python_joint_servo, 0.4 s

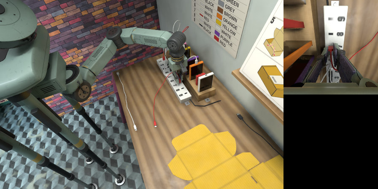R joints -43 101 85 95 79 95 37, 754 -43 73, 0 1 -100, -100 -1 0, 14. Torso joints 597. Base. Camera 497 -696 798, 3 66 -75, 94 -28 -20
arm.servo_j([-0.755, 1.758, 1.480, 1.655, 1.387, 1.652, 0.648])
arm.gripper.move(0.014)
torso.move(0.597)
base.move(0.000, 0.000, 0.000)

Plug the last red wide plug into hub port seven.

arm.servo_j([-0.755, 1.744, 1.497, 1.660, 1.400, 1.639, 0.645])
arm.gripper.move(0.005)
